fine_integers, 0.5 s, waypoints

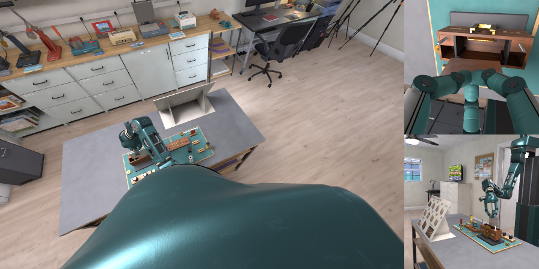R 487 207 180, -4 19 -98, -40 -90 -16, 1, tips 0 -8 151, 6 3 152, -9 5 153. Base. Camera 92 -23 858, 46 -18 -87, -35 -94 0
48653,20671,18022,-28984,5930,1221,55,0,-785,15114,604,349,15184,-944,545,15287,0,0,0

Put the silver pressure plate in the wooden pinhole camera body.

48182,20484,17235,-28915,5966,1782,0,0,23,14686,-604,-298,14390,600,-322,14328,1,0,-2
